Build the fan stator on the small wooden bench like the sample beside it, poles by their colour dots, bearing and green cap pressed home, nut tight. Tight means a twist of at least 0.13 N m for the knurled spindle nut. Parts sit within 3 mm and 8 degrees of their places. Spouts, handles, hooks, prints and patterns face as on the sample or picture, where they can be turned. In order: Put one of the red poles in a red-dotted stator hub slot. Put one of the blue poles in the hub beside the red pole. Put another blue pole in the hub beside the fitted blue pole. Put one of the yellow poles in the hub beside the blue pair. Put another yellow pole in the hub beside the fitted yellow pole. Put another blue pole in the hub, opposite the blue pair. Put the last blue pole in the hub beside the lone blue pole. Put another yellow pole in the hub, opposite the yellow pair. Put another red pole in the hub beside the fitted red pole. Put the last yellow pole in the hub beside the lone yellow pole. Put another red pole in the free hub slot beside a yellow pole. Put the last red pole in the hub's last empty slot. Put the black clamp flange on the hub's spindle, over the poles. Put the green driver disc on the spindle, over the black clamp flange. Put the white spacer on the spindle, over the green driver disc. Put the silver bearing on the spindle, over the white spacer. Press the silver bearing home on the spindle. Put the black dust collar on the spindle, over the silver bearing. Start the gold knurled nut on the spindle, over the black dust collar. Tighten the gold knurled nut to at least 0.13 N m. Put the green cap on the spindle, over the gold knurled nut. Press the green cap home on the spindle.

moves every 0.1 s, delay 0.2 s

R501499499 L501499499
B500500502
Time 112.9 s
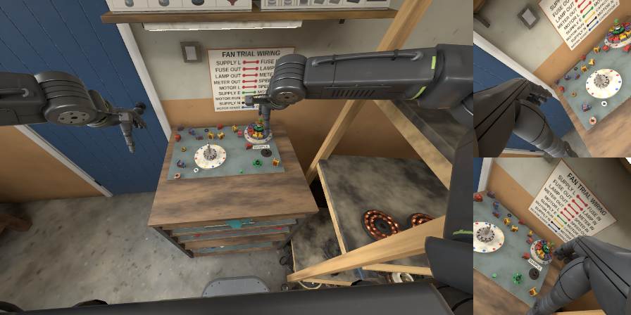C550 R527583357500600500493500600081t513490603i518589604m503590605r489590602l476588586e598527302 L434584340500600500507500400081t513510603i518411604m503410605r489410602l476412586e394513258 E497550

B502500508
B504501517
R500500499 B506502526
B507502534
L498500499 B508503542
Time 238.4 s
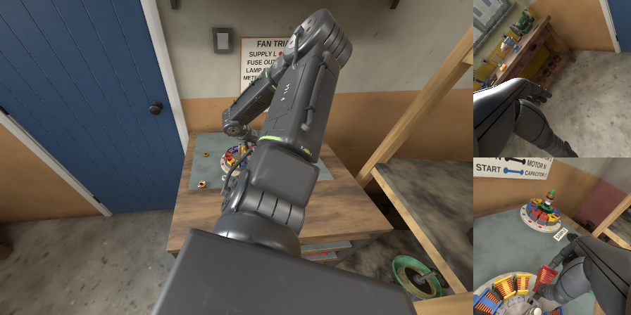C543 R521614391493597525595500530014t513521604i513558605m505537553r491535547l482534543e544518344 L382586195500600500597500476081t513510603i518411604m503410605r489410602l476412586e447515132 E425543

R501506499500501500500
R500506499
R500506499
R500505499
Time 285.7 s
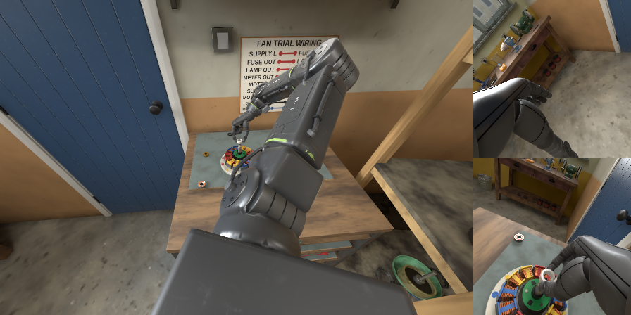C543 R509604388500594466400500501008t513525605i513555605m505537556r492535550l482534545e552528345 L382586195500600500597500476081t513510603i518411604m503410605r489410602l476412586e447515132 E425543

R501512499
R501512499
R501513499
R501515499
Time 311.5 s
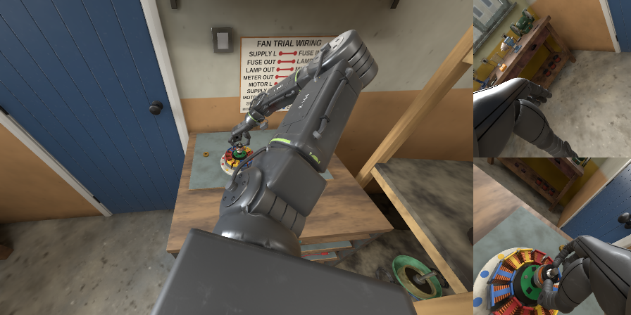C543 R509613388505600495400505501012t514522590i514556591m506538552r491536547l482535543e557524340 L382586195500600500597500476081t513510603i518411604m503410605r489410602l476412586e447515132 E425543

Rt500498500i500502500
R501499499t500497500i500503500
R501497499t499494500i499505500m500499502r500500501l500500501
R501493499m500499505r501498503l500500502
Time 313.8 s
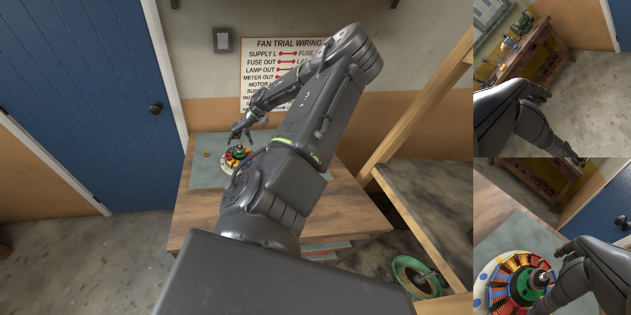C543 R509608388505600495400505501060t513490603i513588604m505536562r492534555l482533550e557522339 L382586195500600500597500476081t513510603i518411604m503410605r489410602l476412586e447515132 E425543

hold
R500493500
R499488502
R493486506
R485489510t500507502i500492502
R473496513501500501500t500513502i500486502
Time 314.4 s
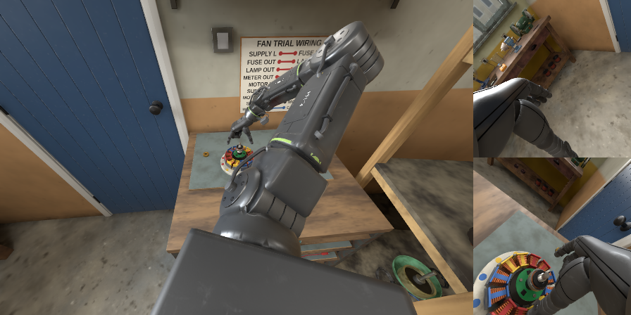C543 R509607389505600495400505501060t512490603i513589604m505536562r492534555l482533550e557521338 L382586195500600500597500476081t513510603i518411604m503410605r489410602l476412586e447515132 E425543

R463504516501500502500t500515501i500484501
R454513518502500502500i500489500e479521524
R448519519502500502500t500508499i500490500
R444524517503500502500t500509500i500495500
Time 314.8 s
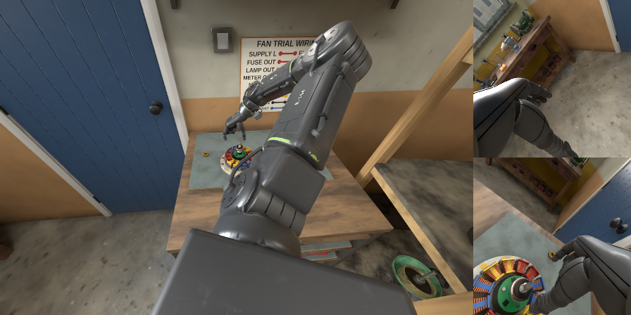C543 R501605393505600495400505501042t513501605i513575606m505536562r492534555l482533550e552522342 L382586195500600500597500476081t513510603i518411604m503410605r489410602l476412586e447515132 E425543

R443526515503500503500t500504500i500495500
R447528513503500503500t500503500i500498500
R453528511t500500499i500498500
R463527508502500502500t501508499i501491499m500500499r500500499l500500499
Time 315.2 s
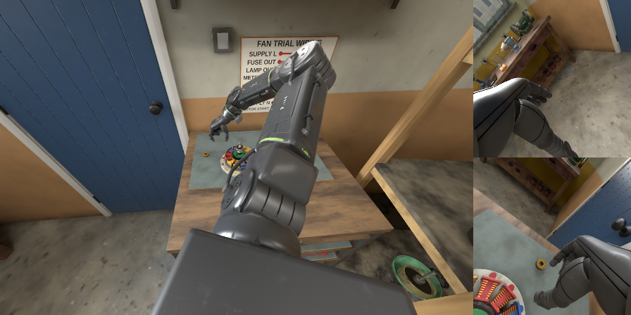C543 R484612398503600497400503501028t512511605i513566605m505536562r492534555l482533550e543531350 L382586195500600500597500476081t513510603i518411604m503410605r489410602l476412586e447515131 E425543

R473525505502501502500t500501500i500498500m499500500r500499500l501500500
R485521502t500500501i500502500r500500501l501500500
R493516500t500498500m500500501r500500501
hold
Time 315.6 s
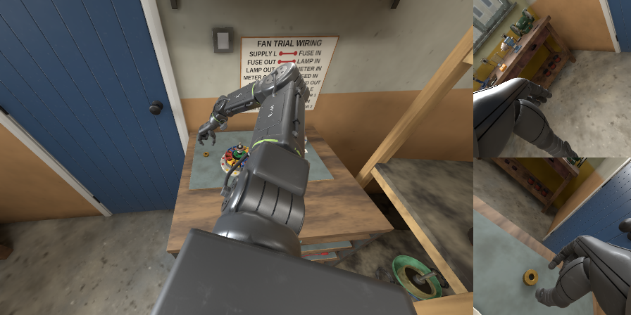C543 R470621402501600498400501501020t513515604i513560605m505536562r492534555l482533550e536542356 L382586194500600500597500476081t513510603i518411604m503410605r489410602l476412586e447515131 E425543

hold
hold
hold
R500508497
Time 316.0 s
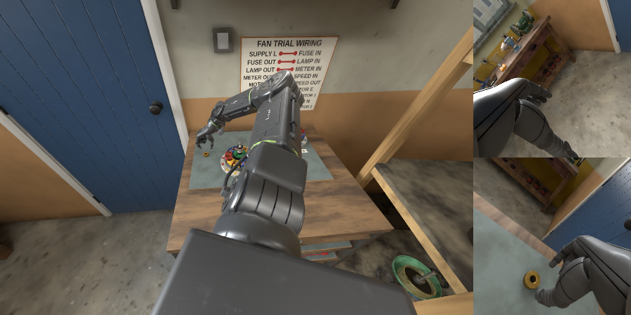C543 R468625402500600499400500501024t513514604i513565605m505536563r492534556l483533550e534545357 L382586194500600500597500476081t513510603i518411604m503410605r489410602l476412586e447515131 E425543

R500516495
R500520494
R501518494
R501514495
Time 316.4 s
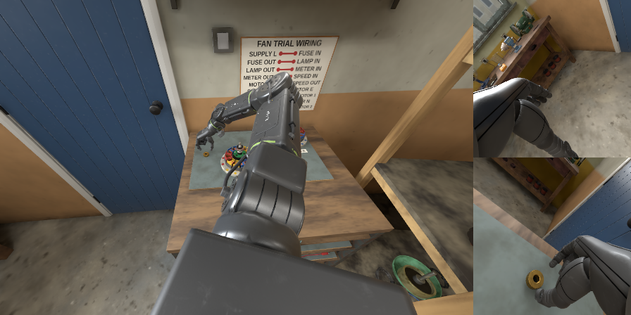C543 R468628401500600499400500501024t513513604i513565605m505536563r492534556l483533550e534546357 L382586195500600500597500476081t513510603i518411604m503410605r489410602l476412586e447515131 E425543

R501510496t500503500i500497500
Rt500508500i500492500
R501503498t500507500
Ri500495499m500500499r500500499
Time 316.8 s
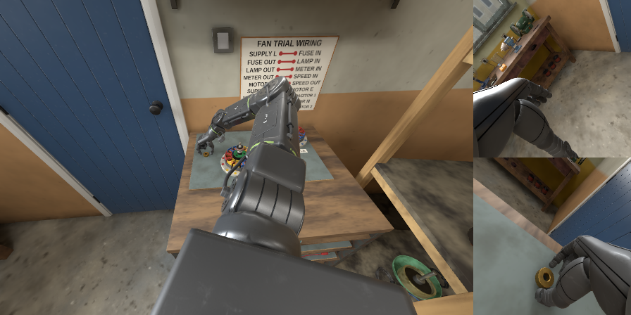C543 R468633400500600499400500501022t513515604i513563605m505536563r492534556l483533550e533549357 L382586194500600500597500476081t513510603i518411604m503410605r489410602l476412586e447515131 E425543

Rt500500501i500498500
Rt500501500i500496500
Rt501507499i501492499m500500498r500500498l500500499
Rt501512497i501488497m500500497r500500497l500500498
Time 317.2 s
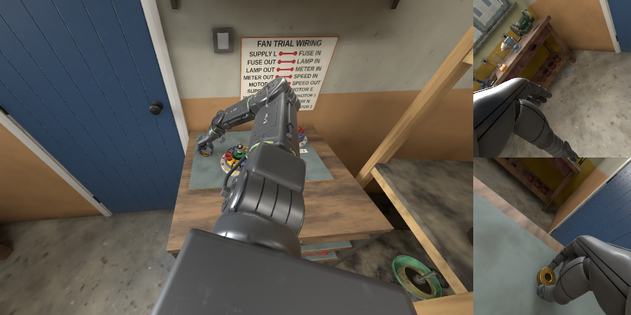C543 R468634400500600500400500501015t513519605i513558605m505536562r492534555l483533550e533549357 L382586195500600500597500476081t513510603i518411604m503410605r489410602l476412586e447515131 E425543

hold
R500496499t500513497i501488497m500500497r500500498l501500498
R501490499r500500498l501500498
R502480499501497500500m500500497r500500498
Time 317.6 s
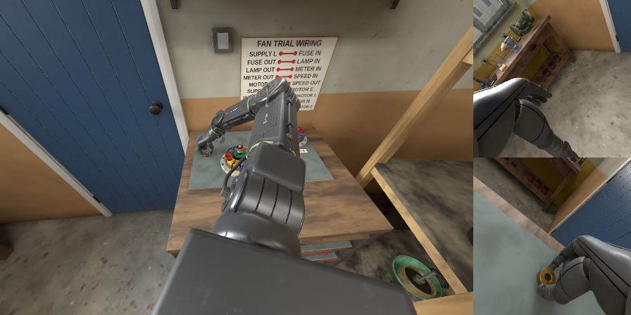C543 R468634400500600500400500501013t513521604i512556605m505536559r492534553l482533548e533549357 L382586195500600500597500476081t513510603i518411604m503410605r489410602l476412586e447515131 E425543

R505470498501494500500r500500498l500500498
R510459496500489500500
R517452493500485500500i502487496m500500498r500500498l500500498
R525448490500482500500
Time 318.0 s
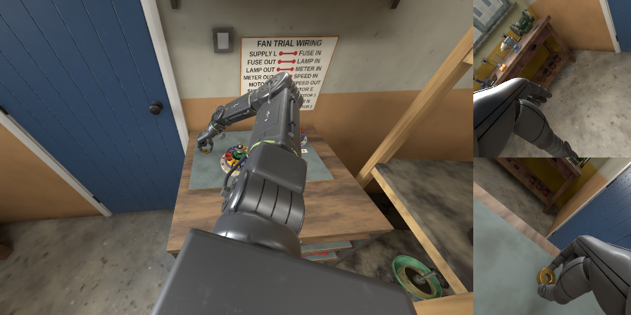C543 R469628400500600500400500498013t512521604i512556606m505536556r492533550l483533546e534546357 L382586194500600500597500476081t513510603i518411604m503410605r489410602l476412586e447515131 E425543

R534448488500480500500e521472486
R542451486499480500500t501512497i502488497m500501499r500501499l500501499
R549457483499479500500
R554464482499479500500
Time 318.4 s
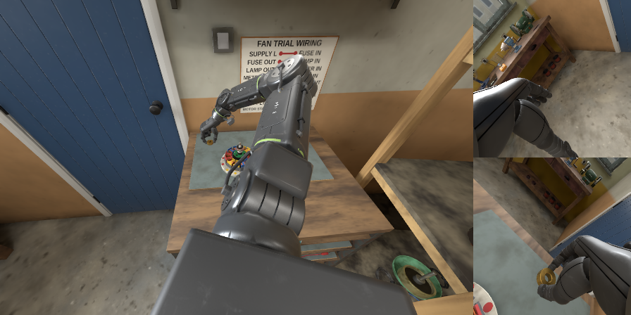C543 R477612397500600501402500478013t512521604i512556605m505536554r492533549l482533544e539536354 L382586194500600500597500476081t513510603i518411604m503410605r489410602l476412586e447515131 E425543

R557471480499480500500
R555479481499481500500m500501499r499501499l500501499
R551487482499483500500
R543496485500486499500
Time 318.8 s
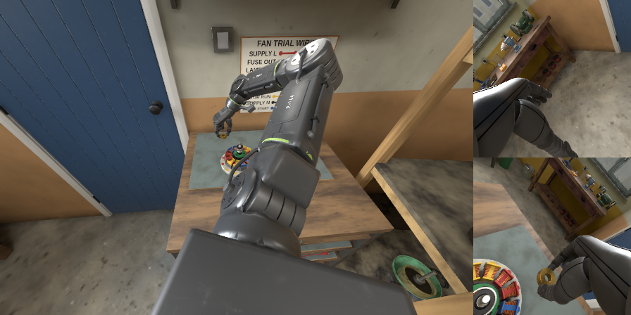C543 R494600392500600500410500457013t512521604i513556606m505537553r492534548l482534543e547528348 L382586195500600500597500476081t513510603i518411604m503410605r489410602l476412586e447515131 E425543

R533505489500489499500
R522510492500493499500r500501499
R512512495
R506509497
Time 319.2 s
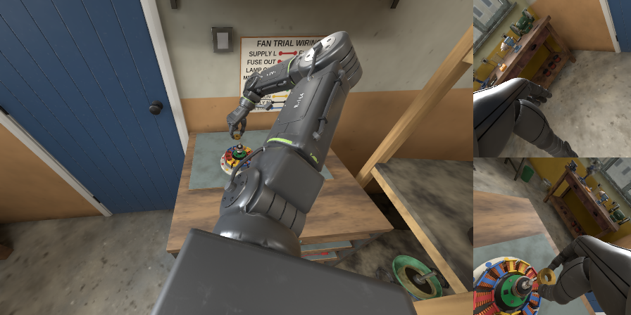C543 R507599388500600501417500444014t512521604i513556606m505538552r491535547l482535543e553525343 L382586195500600500597500476081t513510603i518411604m503410605r489410602l476412586e447515132 E425543

hold
R502502499500499500500
R501500499
hold
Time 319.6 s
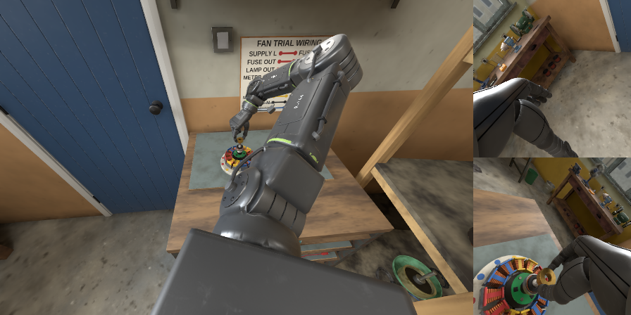C543 R509602387500600500418500442014t512521604i513556606m505538552r491536547l482535542e553526343 L382586195500600500597500476081t513510603i518411604m503410605r489410602l476412586e447515132 E425543

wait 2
R501501498
R501503498
R501505499
R500506499
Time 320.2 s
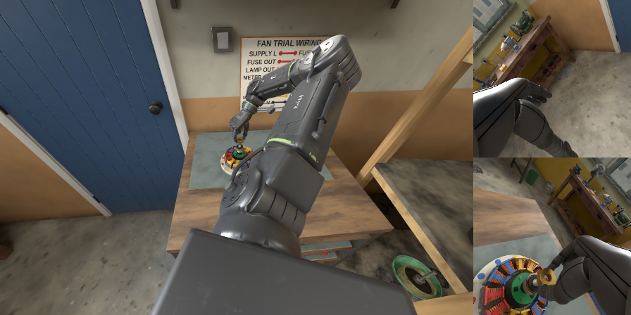C543 R509603388500600500419500442014t512521604i513556606m505538552r491536547l482535542e553527344 L382586195500600500597500476081t513510603i518411604m503410605r489410602l476412586e447515132 E425543

R500506499
R501506499
R501506498
R501505499
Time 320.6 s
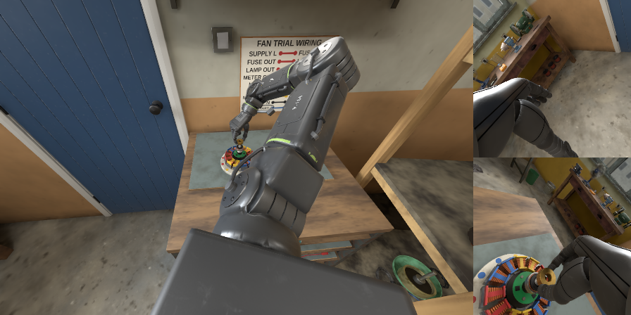C543 R509605388500600500419500442014t512521604i513556606m505538552r491536547l482535542e553527344 L382586195500600500597500476081t513510603i518411604m503410605r489410602l476412586e447515132 E425543

R501504499
R501503499
hold
R501501499
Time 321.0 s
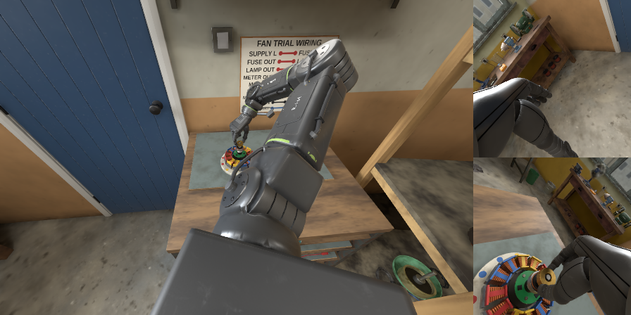C543 R509607387500600500419500442014t512521604i513556606m505538552r491536547l482535542e553528345 L382586195500600500597500476081t513510603i518411604m503410605r489410602l476412586e447515132 E425543

R501501499
hold
R501502499
hold
R501499499
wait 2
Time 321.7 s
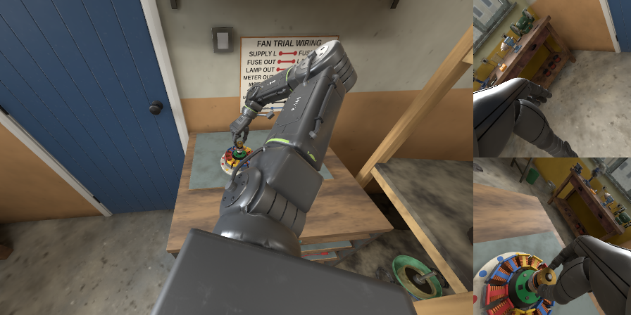C543 R509607388500600500419500442014t512521604i513556606m505538552r491536547l482535542e552529345 L382586195500600500597500476081t513510603i518411604m503410605r489410602l476412586e447515132 E425543

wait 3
R501500499500514500500
R501500499500529500500
R501499499500547500500
R501499499500559500500
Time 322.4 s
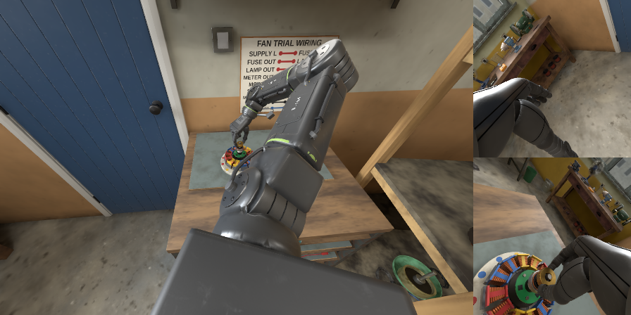C543 R509607387500600500415500447014t512521604i513556606m505538552r491536547l482535542e553528345 L382586195500600500597500476081t513510603i518411604m503410605r489410602l476412586e447515132 E425543

R501499499500567500500t502511497i502489497
R501499499500570500500i501489497
R501499499501572500500
R502499498501572500500i501490497
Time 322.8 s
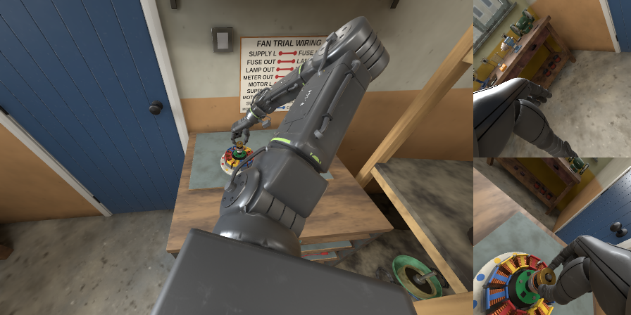C543 R508607388500600500400500509014t512520604i513556606m505538552r491536547l482535542e557520337 L382586195500600500597500476081t513510603i518411604m503410605r489410602l476412586e447515132 E425543

R502499498501572500500
R502499498501572500500
R502499498500572500500e450474506
R502499498500571500500
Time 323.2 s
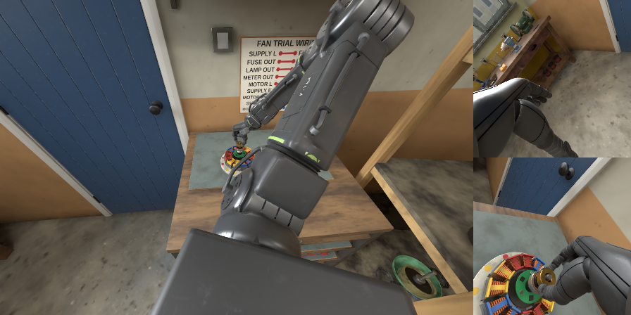C543 R508607388500600500437500578014t513521604i512556605m505538552r491536547l482535542e553509331 L382586195500600500597500476081t513510603i518411604m503410605r489410602l476412586e447515132 E425543

R502499498501571499500e443488515
R501499498501571499500e462502519
R502499498500572499500e478514522
R501499497499572500500
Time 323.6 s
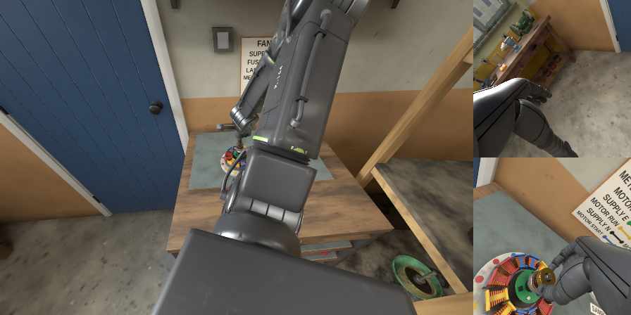C543 R509607388500600500512500599014t513521604i513556605m505538552r491536547l482535542e538502334 L382586195500600500597500476081t513510603i518411604m503410605r489410602l476412586e447515132 E425543

R501500497499571500500
R500499497499571500500e474521523
R501499497499571500500e460515518
R501499497499570500500e448509513
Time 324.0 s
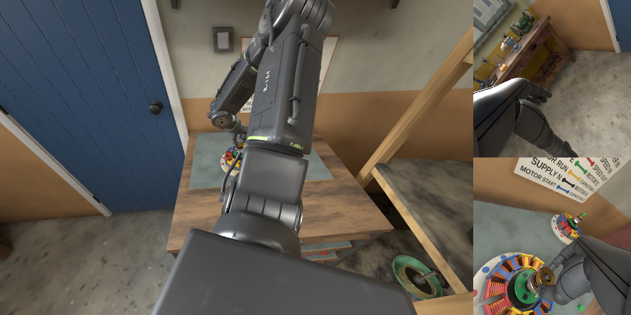C543 R509607388500600501580500560014t514520604i513556605m505538552r491536547l482535542e531507341 L382586194500600500597500476081t513510603i518411604m503410605r489410602l476412586e447515131 E425543

R500499497500563500500e446507508
R499499498500552500500t499509498i501493498e458508506
R499499499500534500500t499503500i500498500
R500499499t500499500i500501500
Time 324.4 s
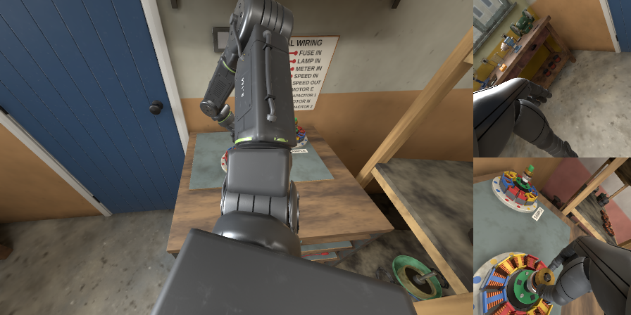C543 R510608387501600500599499488014t514520604i513555605m505538552r491536547l482535542e517510345 L382586194500600500597500476081t513510603i518411604m503410605r489410602l476412586e448515131 E425543

R501499499500495501500t500499500i500501500
R501500499501475501500t500498500i500502500
R501499499501456500500t500498500i500502500
R501499499500442500500t500496500i500503500e511479485
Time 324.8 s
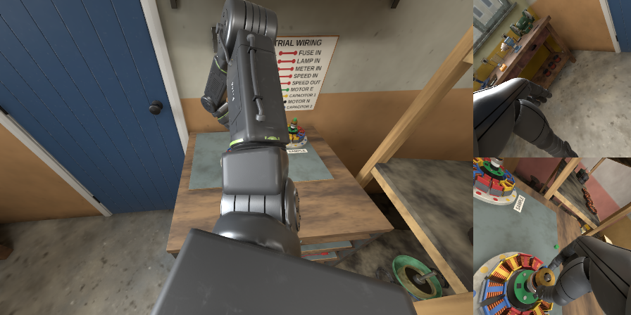C543 R509608387500600499596500472017t514518604i513557605m505538552r491536547l482535542e510512346 L382586194500600500597500476081t513510603i518411604m503410605r489410602l476412586e447515131 E425543

R500499499500435500500t500498500i500504500m500499504r500500502l500499501e529481486
R500499498499431500500t499500500i500504500m500500505r500499503l500499504e550488488
R499500499500430501500m500500505r500498506e553491487
R499500499500430501500m500500505r500499505l501499505
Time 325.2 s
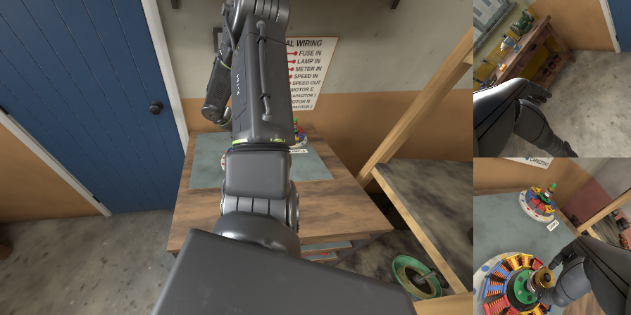C543 R510608388501600500594499533022t514515604i513561605m505538555r491535548l482534543e514506342 L382586195500600500597500476081t513510603i518411604m503410605r489410602l476412586e448515132 E425543

R499500499500430501500r500500503
R499499498500430500500m500499503r500500502l500500503
R499499498500430500500m500499502r500500502
R501499498500430500500l500500501
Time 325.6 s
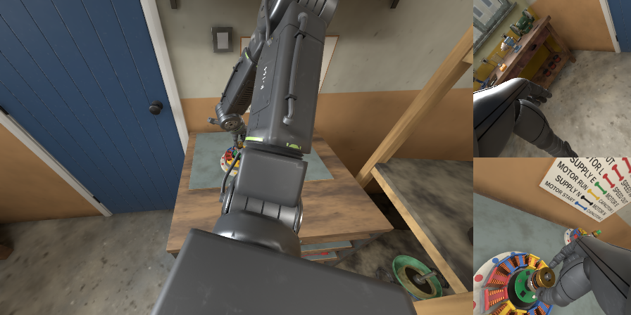C543 R509608388500600500543500590022t513516604i513563605m505537560r492534553l482533549e529503338 L382586195500600500597500476081t513510603i518411604m503410605r489410602l476412586e447515132 E425543

R502500499500430500500
R503500499501430500500r500500501
R502500499501430500500
R502500499500430500500
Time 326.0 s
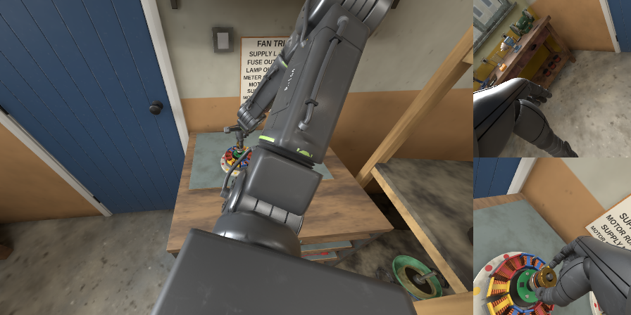C543 R508608388500600500467500594021t513516604i513563605m505536562r492534555l482533550e544504333 L382586195500600500597500476081t513510603i518411604m503410605r489410602l476412586e447515132 E425543

R502500499500430500500
R502500500500430500500e515535517
R502499500500430500500
R502499499499432500500
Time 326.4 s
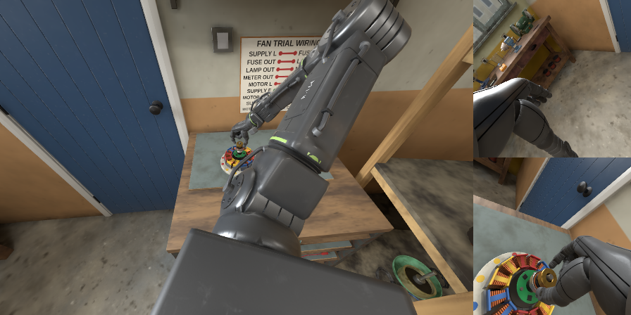C543 R508608388500600500410500543021t513516604i513563605m505536562r492534556l482533550e555512332 L382586195500600500597500476081t513510603i518411604m503410605r489410602l476412586e447515132 E425543

R502499499499440500500
R501499499499450500500t500503500i500497500
R500499499499466500500t500505500i500495500
R500499498500481500500i500495500
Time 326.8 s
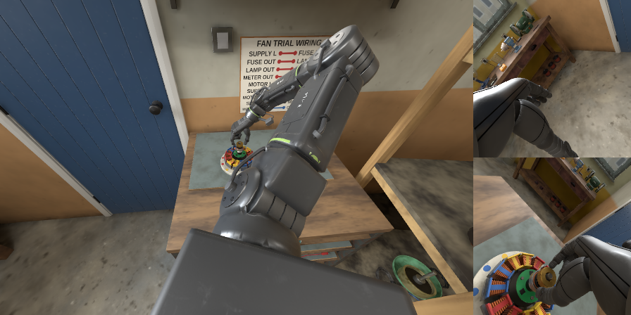C543 R509608388500600501404500471021t513516604i513563605m505536562r492534556l482533550e556523340 L382586195500600500597500476081t513510603i518411604m503410605r489410602l476412586e447515132 E425543

Rt500504500i500495500
R501499498500498500500t500499500i500495500
Rt500503499i501496499
Rt500509498i501492498m500500498r500500498l501500498
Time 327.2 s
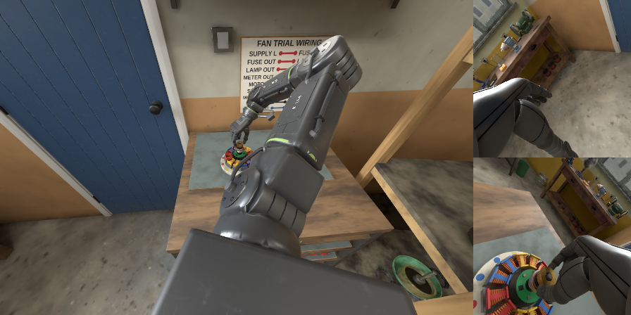C543 R509608387500600500414500450015t513520605i513558606m506536562r492534556l482533550e553527344 L382586195500600500597500476081t513510603i518411604m503410605r489410602l476412586e447515131 E425543

Rt500511497i501490497m500500497
Rr500500497l501500498
R501499499500507500500t500509498i501491498m500500497l501500498
R500499499500519500500r500500498
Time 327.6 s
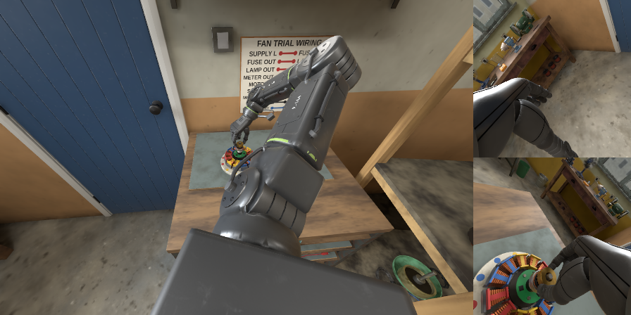C543 R509608387500600500414500450013t513521604i513557605m506537560r492534554l482533548e553527344 L382586195500600500597500476081t513510603i518411604m503410605r489410602l476412586e447515132 E425543

R500499499500536500500m500500497r500500498l500500498
R501498499500552500500r500500498l500500498
R501498499501562500500
R502498499501568500500t501510498m500500498r500500498l500500498
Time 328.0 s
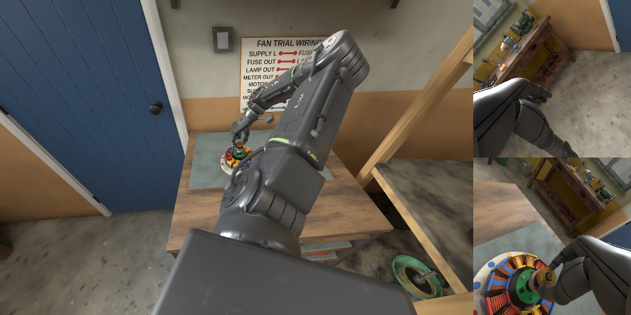C543 R508608387500600500404500471013t512520604i513556605m506537556r492534551l483533546e554525342 L382586195500600500597500476081t513510603i518411604m503410605r489410602l476412586e447515132 E425543

R502498499501569500500t502511498i501490498m500500498r500500498
R502498499500570500500m500500498l500501499
R502499499500570500500m500501498r500501499l500501499
R502499499501570500500r500501499e467472497
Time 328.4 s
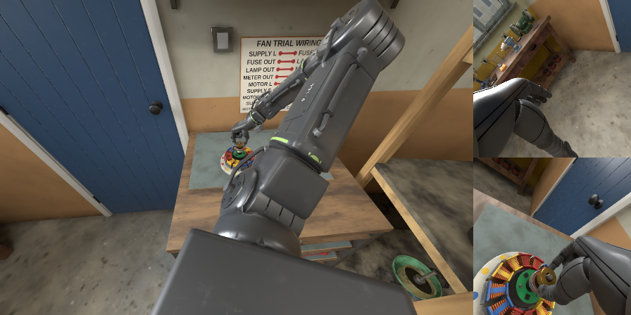C543 R508608388500600500410500544013t512521604i513556606m506537554r492534549l482533544e556514334 L382586195500600500597500476081t513510603i518411604m503410605r489410602l476412586e447515132 E425543

R502499498501570500500
R502499498501570499500
R502499498501570499500
R502499498501570499500i502489497r499501499l500501500e457497517
